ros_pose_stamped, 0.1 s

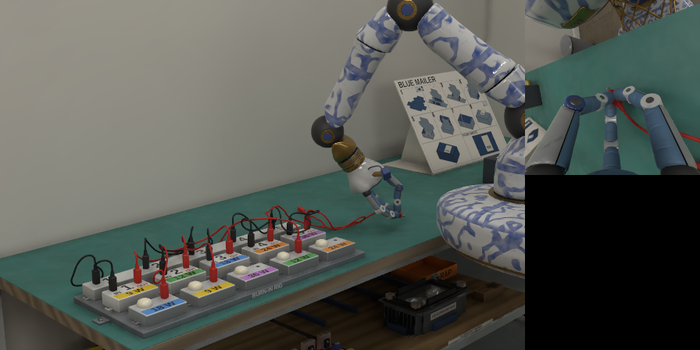R 349 81 45, -37 -52 -78, 54 56 -63, 3, tips 0 -6 144, 11 3 145, -11 3 145. Base. Camera -797 1572 599, 71 -66 -24, -69 -73 -2
pose: {position: {x: 0.3495, y: 0.0809, z: 0.0450}, orientation: {x: -0.338, y: -0.879, z: 0.325, w: 0.083}}
gripper: {position: 0.0030}
thumb: {thumb_x: 0.0000, thumb_y: -0.0059, thumb_z: 0.1436}
index: {index_x: 0.0111, index_y: 0.0030, index_z: 0.1450}
middle: {middle_x: -0.0107, middle_y: 0.0028, middle_z: 0.1449}
base: {forward: 0.0000, left: 0.0000, turn_left: 0.000}

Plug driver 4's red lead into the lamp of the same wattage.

pose: {position: {x: 0.3361, y: 0.1095, z: 0.0719}, orientation: {x: -0.423, y: -0.861, z: 0.281, w: -0.016}}
gripper: {position: 0.0096}
thumb: {thumb_x: 0.0000, thumb_y: 0.0048, thumb_z: 0.1373}
index: {index_x: -0.0159, index_y: -0.0069, index_z: 0.1260}
middle: {middle_x: 0.0152, middle_y: -0.0076, middle_z: 0.1268}
base: {forward: -0.0001, left: -0.0001, turn_left: 0.000}
